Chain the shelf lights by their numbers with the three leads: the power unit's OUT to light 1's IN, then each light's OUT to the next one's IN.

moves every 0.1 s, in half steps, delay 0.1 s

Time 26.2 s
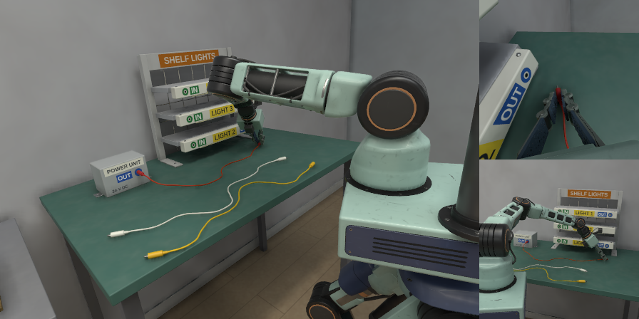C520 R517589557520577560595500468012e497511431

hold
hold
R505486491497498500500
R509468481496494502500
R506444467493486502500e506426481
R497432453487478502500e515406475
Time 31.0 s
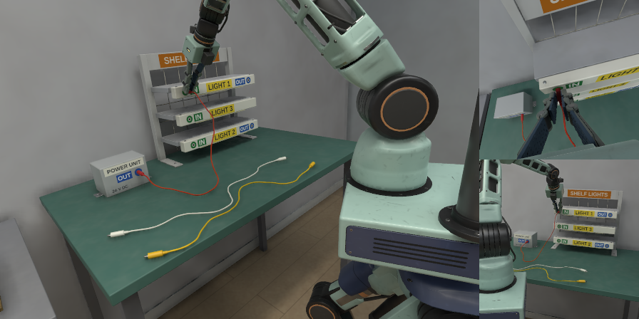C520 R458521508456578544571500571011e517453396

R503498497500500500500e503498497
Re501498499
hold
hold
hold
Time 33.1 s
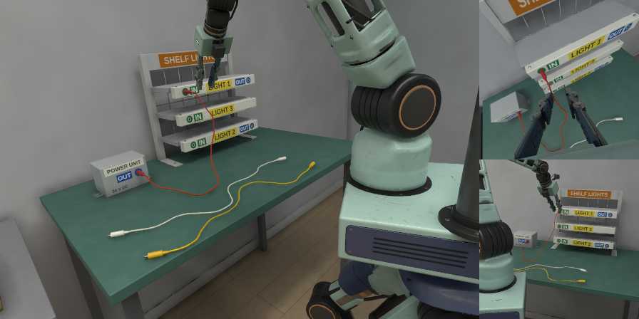C520 R476518495471578555589500546031e522448374

R555544502499540499500
R555546505499538499500
R555548505499540499500
R555548508499540499500
R553548508499538499500
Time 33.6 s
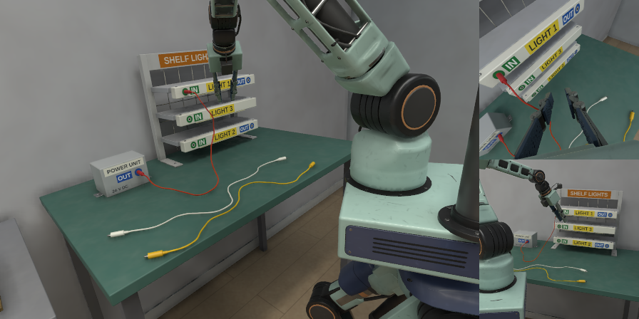C520 R493531496495579561600500507031e506462368

R551548510499538499500
R551548510497538500500
R550550511497540500500e450566522
R550550511500538500500e453568524
R550550511500538500500
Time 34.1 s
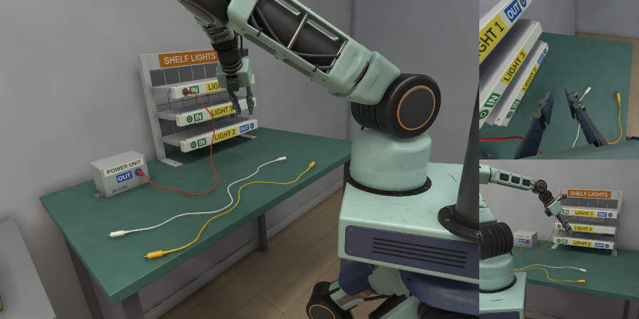C520 R505543498515580558597500475031e496475371

R551550510499540501500
R550552508497540500500
R547554508497538500500
R544552508500538500500
R544554508500538500500
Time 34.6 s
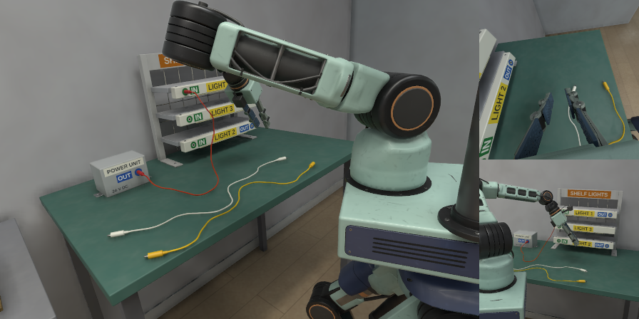C520 R520558501536581546579500439031e485494384

R541556508499538501500e485562551
R540560507499538501500
R536562506500538503500
R527558503500538503500
R517550502499538501500
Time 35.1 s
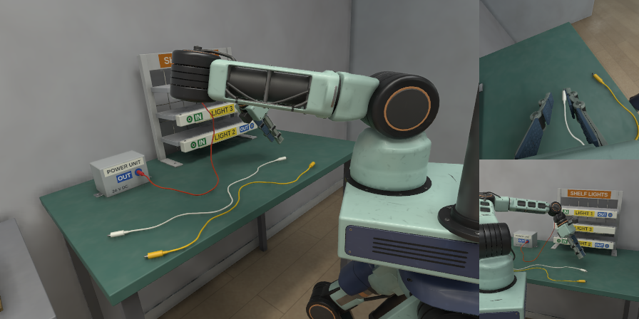C520 R530574503549582530552500414031e483509398

R507536501500530500500
hold
hold
R500498500
hold
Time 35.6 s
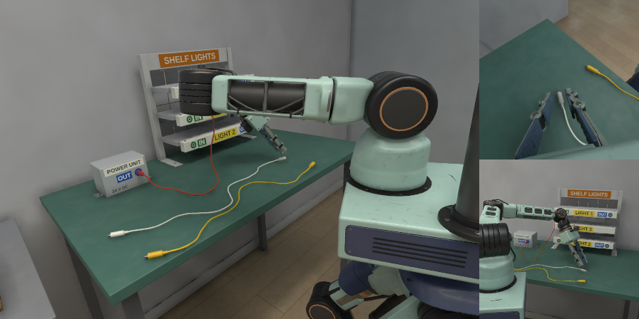C520 R532580503554582521536500407031e483514402

R500508500500500500491
R500520500
R501532501500498500500
R500534503
R501530501e499520501
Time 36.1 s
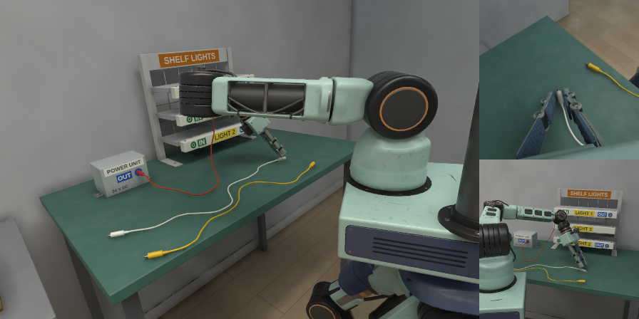C520 R532584503554582521537500407022e483516403

R500524500e499516499
R500514500e500508503
R500506500e500502500
R500506500499500501490e500502500
R500506500499500501490
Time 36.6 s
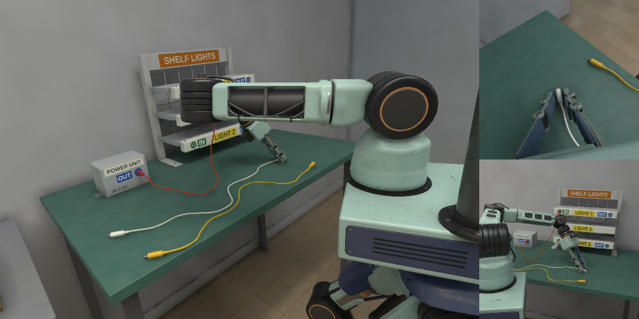C520 R532589504554582522537500407022e483519403

R500506500500500500490
R500506500500500500483
hold
hold
hold
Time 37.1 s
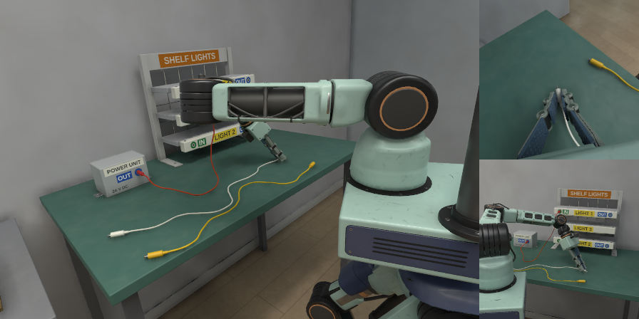C520 R532589504554582522537500407012e483519403

hold
R499486501499496501500
R500464506499492501500
R500438514499480504500
R499426521497470506500
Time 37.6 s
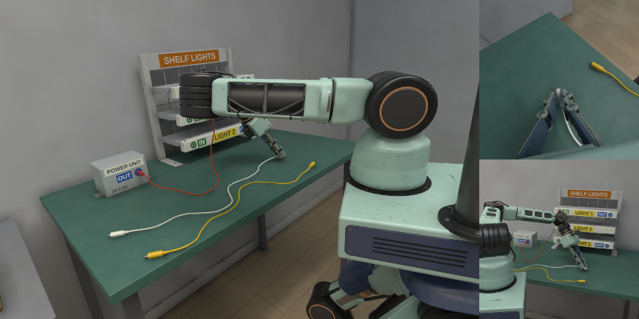C520 R532582505550583525544500410012e484512402

R500424530496464507500e514424500
R500428535495462506500
R500434538496464504500
R500436538496464504500
R499438540496462504500
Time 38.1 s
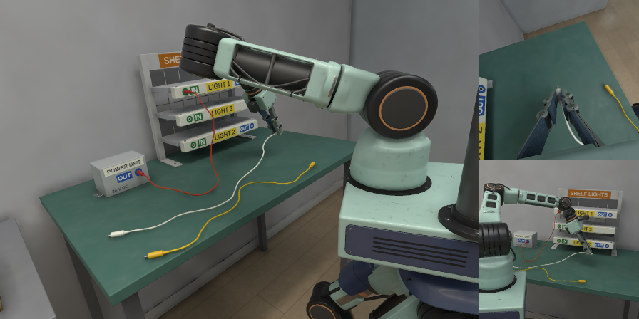C520 R532565513537586535569500428012e488496403

R500442541497462503500
R499446540497462503500e539442523
R497446541497462503500e542446525
R499448540497462503500e545448525
R499450540499462501500e548450525
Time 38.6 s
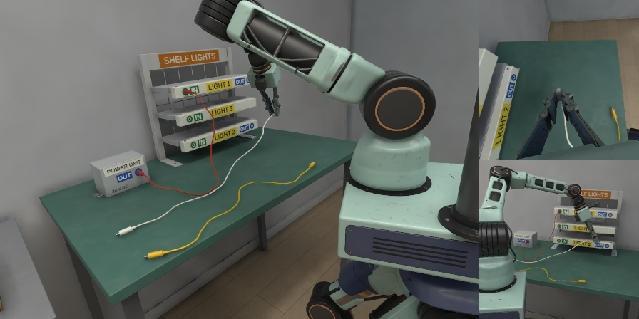C520 R531548525518589543592500461012e501475411

R499452540500462500500
R496454540500462500500
R496458537500462500500
R496458537503462500500
R496460537503462500500
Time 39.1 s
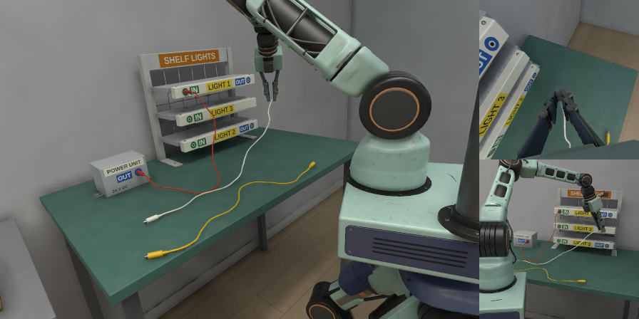C520 R530537535504589546600500492012e511466416

R494464536504462501500
R491466536504462501500e541484527
R490466534506462503500
R488472533507462501500
R488474533507464501500
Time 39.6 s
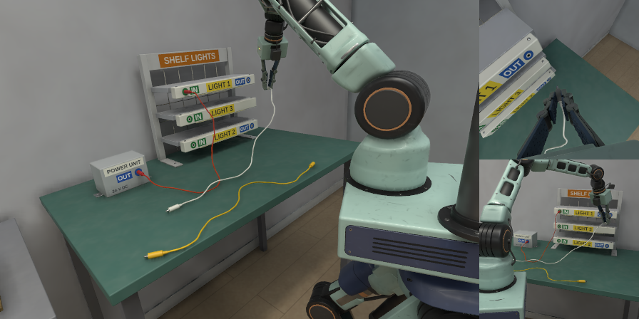C520 R528527544486587548596500527012e523461424

R487476532506464503500
R484480532507464504500
R483484530509462505500
R481486529507464507500
R481492526506472505500
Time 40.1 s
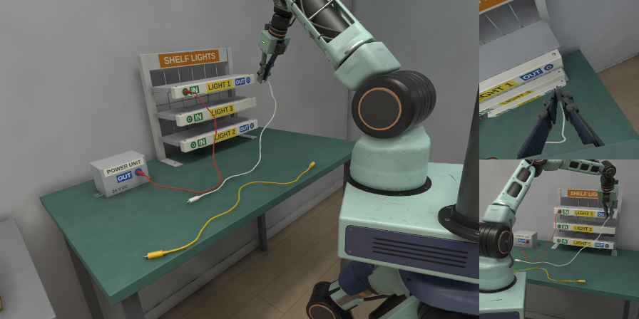C520 R524522553468583545581500558012e534461433

R481496523504478504500
R486498515501488501500
hold
hold
hold
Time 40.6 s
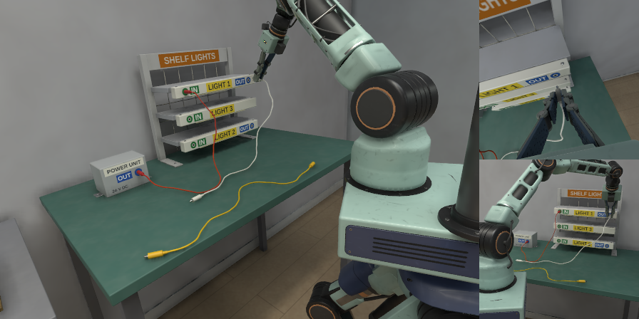C520 R521521557460582542573500569012e539464440

hold
hold
hold
hold
hold
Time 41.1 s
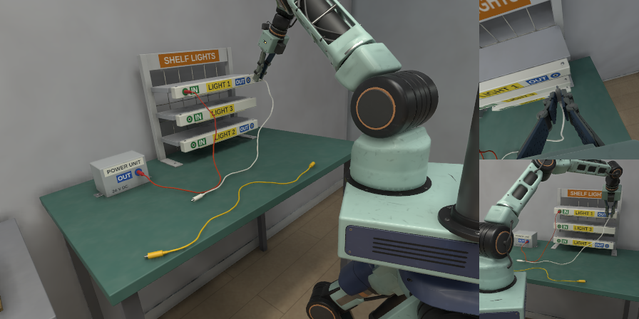C520 R521521557460582542573500569012e539464440

R491500513
R482500525
R481502526
R485500519
R488498513
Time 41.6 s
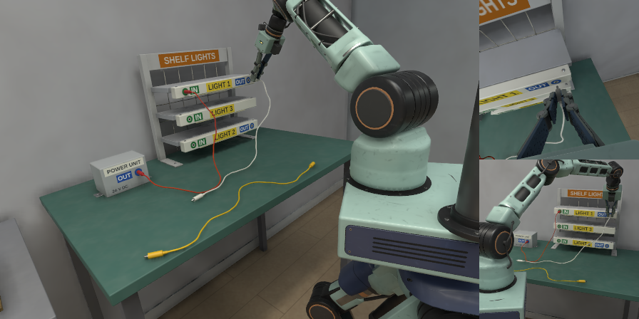C520 R518521561460582542573500569012e539468444

R488500513501502501500
R488500513
R488500510
R489500509
hold
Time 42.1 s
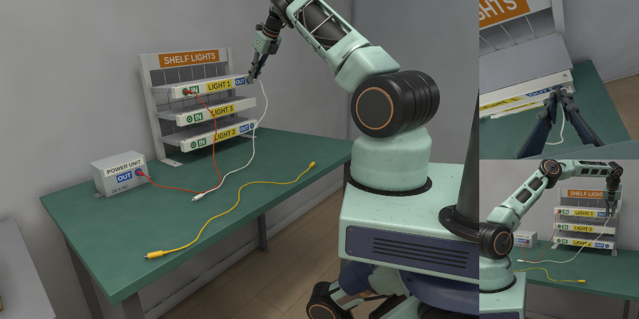C520 R515521563461582542573500568012e540472447

hold
R489500509
R485500510503498503500
hold
hold
R497500500501500501500
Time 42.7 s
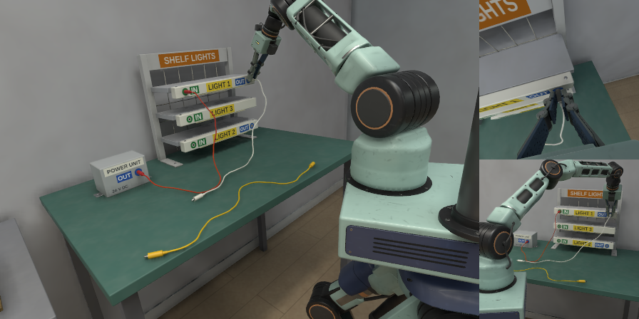C520 R515521564460582542573500569012e540472448

R503500497e491498495
R504500496500500500500e493500496
Re497500497
hold
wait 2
R504500496499500499518
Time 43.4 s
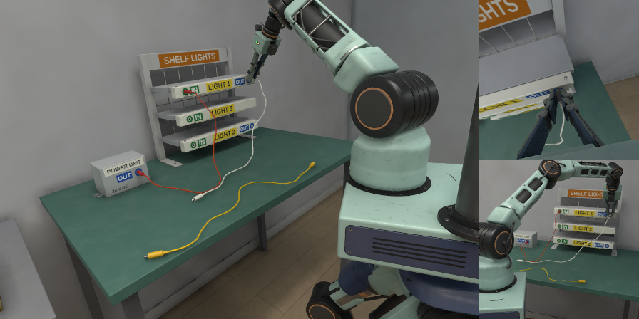C520 R515521564460581543573500568012e539472447

hold
hold
hold
R505492494
R518474481
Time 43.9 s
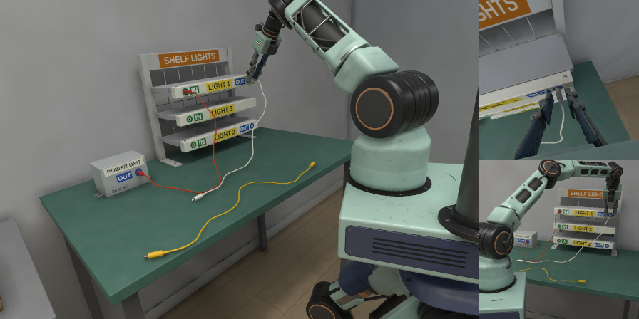C520 R515520564460581542573500568030e539471446

R534464463500496500500
R550468446500490500500
R543488428499482499500
R512514410499474499500
R484534403499468499500
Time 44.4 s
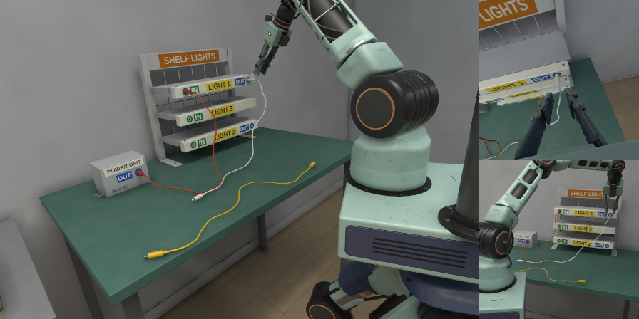C520 R524514552457581540568500573030e542461438

R468542402499466499500e495464449
R460544405499466499500
R454544408499466499500
R452544411499466499500
R450544413497466500500
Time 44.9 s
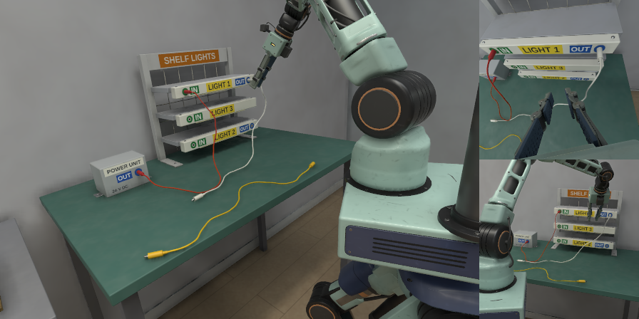C520 R516525526448581526543499590030e542450423

R450544413497468500500
R450544413499468499500e492490476
R449544414499466499500e488494481
R446544414499466499500e490496485
R447546413499466499500e491498486
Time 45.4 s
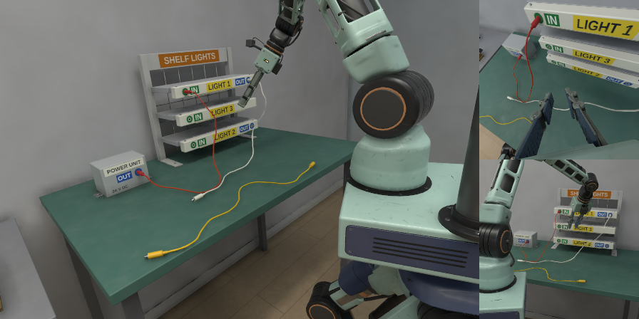C520 R503537503443581509514499599030e541446416

R449546414499468499500
R449546417497468500500
R449546417499466501500
R449548417500466500500
R448548416499468499500
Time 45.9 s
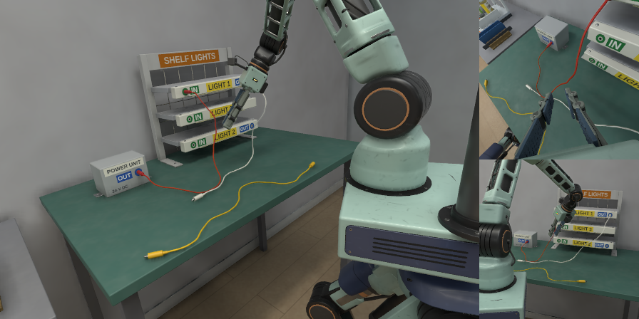C520 R489549480443582490483500599030e539446413

R449550417499468499500e469512495
R452554420500468500500e463516498
R450558418500466500500
R452560422500466500500
R458560431500468500500
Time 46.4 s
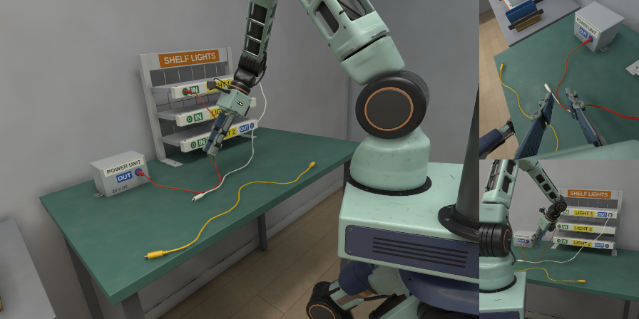C520 R476564457449582474454500589030e531449412

R465560440500468500500
R476554456500468500500
R485548472500468500500
R492534488500476500500
R497516497500488500500
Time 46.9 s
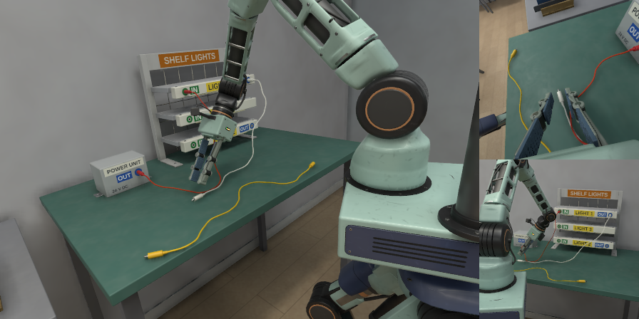C520 R467580443461582459427500569030e519459417

hold
R501498499
hold
R500506500500500500492
R500518500500502500500
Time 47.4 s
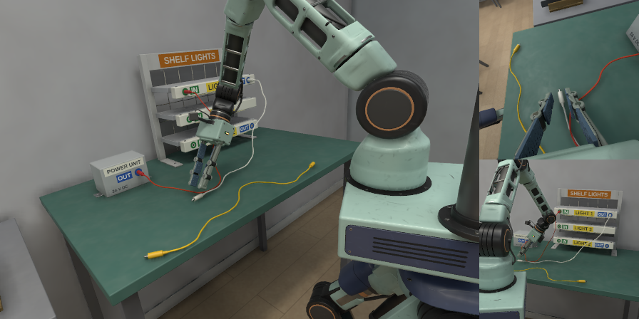C520 R467581442462582457425500566030e519460417

R500528500e486516506
R501532499
R501530499
R500522500
R500514500
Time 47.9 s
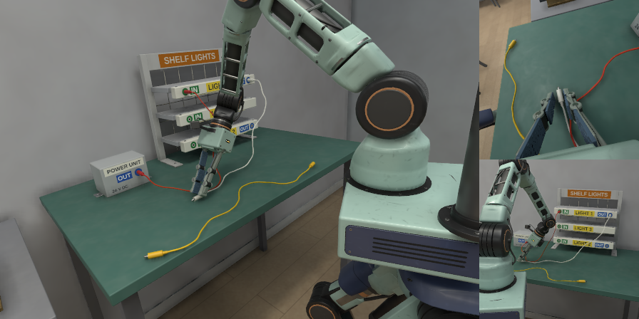C520 R467588442462582458426500567022e516464420

R500506500
hold
R500504500500500500490
R500504500500500500490
R500504500500500500490
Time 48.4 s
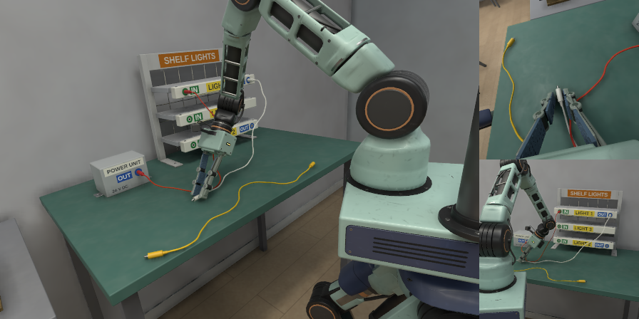C520 R467589442461582457426500567020e516464420

R499504501500502500484
hold
hold
hold
hold
R502484504501502499500
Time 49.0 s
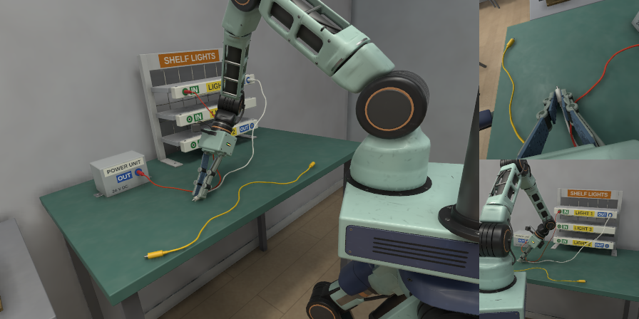C520 R467589442461582457426500568012e516464420

R506464508501508499500
R516446521500520500500
R527444536499530501500
R536454550500536500500
R542464558500538500500e532474492
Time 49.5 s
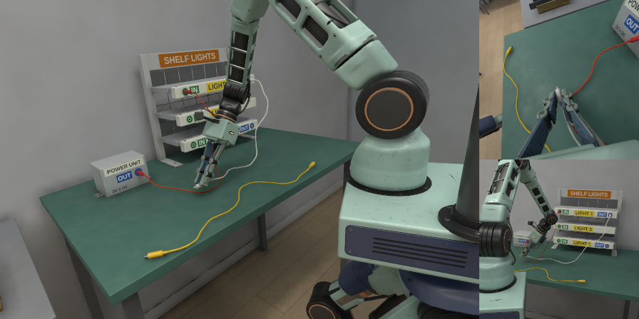C520 R470579446456582463436500577012e522457417

R543476562500536500500
R545482564500536500500
R547488563500538500500
R548492566500538500500
R545494566500536500500
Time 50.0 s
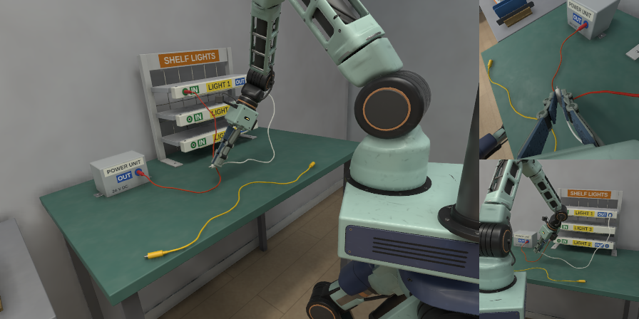C520 R483573465445582483470500595012e531452418

R542496569500538500500
R539496572501538499500
R532496574501538499500e500506508
R521496577500538500500e493510510
R511496576500536500500e492512512
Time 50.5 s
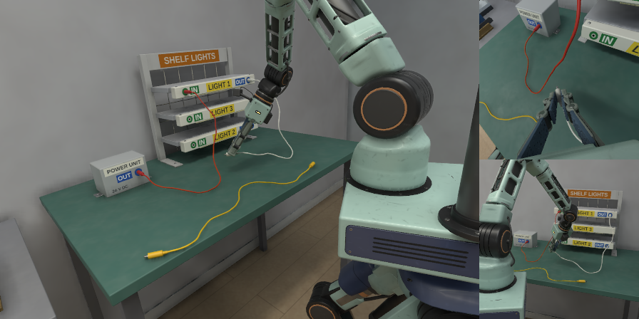C520 R493571484443582503505500600012e533453421

R500496579501538499500e488512510
R487498578503538500500e481514509
R470498573503538500500e475518504
R458500565501538501500e469520498
R444498554501538501500
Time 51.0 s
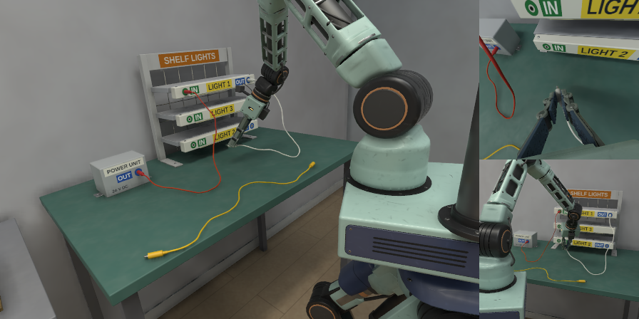C520 R490571505447582522539500592012e527457423

R432500541503538500500
R426500515501538499500
R423498491500536500500
R428498469501530501500
R438500458503522500500
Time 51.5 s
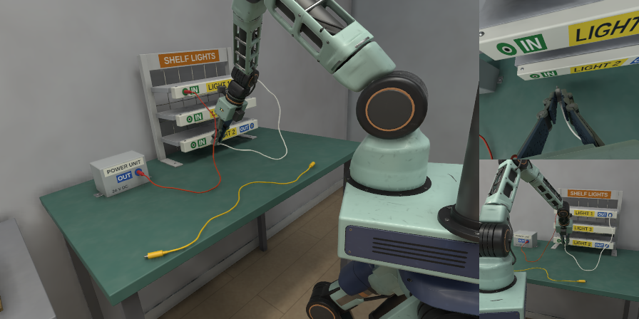C520 R472571510458582538567500574012e516460414

R452500458
R468500467500502500500
R482500481499500501500
hold
hold
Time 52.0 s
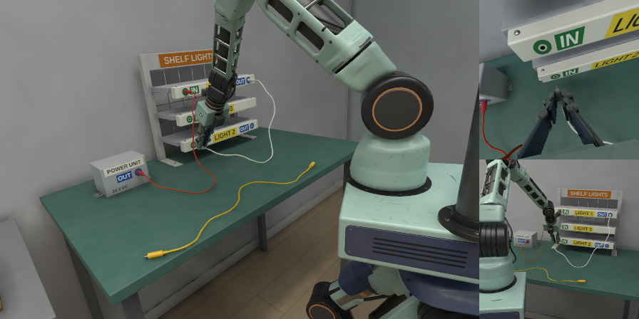C520 R463571502461582542573500569012e513460407

hold
R493500513
R485500525500502500500
R484502526
R484500518
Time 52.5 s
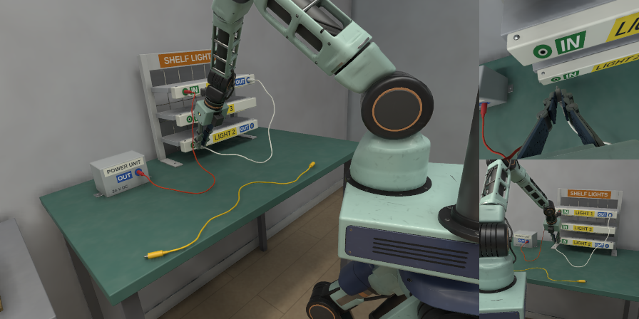C520 R461571504461582542573500568012e511462408

R488498513
R489498512
R489500512
R489500512e487514499
R490500510e489510498
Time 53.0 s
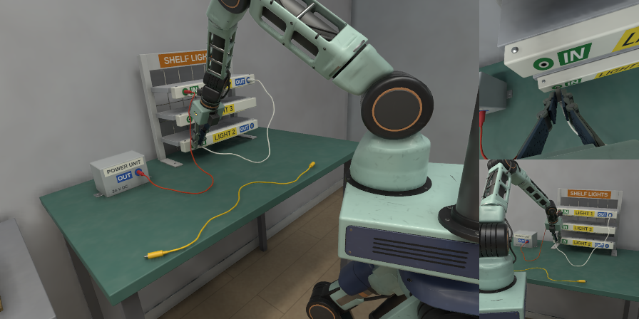C520 R458571508461582542573500568012e509465410

Re494504500
hold
hold
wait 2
R495498506503500500500
R492498509504500501500
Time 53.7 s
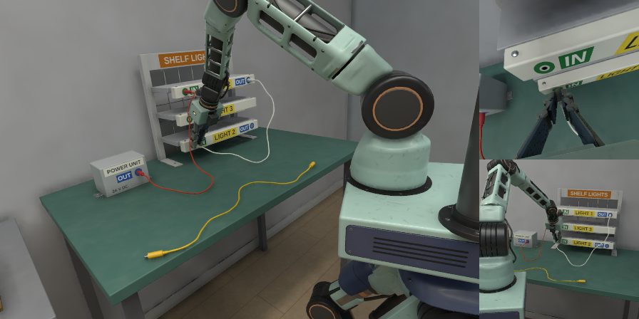C520 R457571509461582542573500568012e507466409

hold
hold
R497498503501500501500
R501500499500500500500
hold
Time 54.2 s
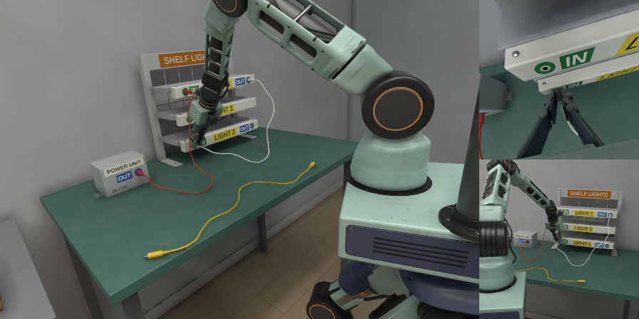C520 R457571509461582542573499568012e507466409

hold
hold
R501500499500500500518
hold
hold
hold
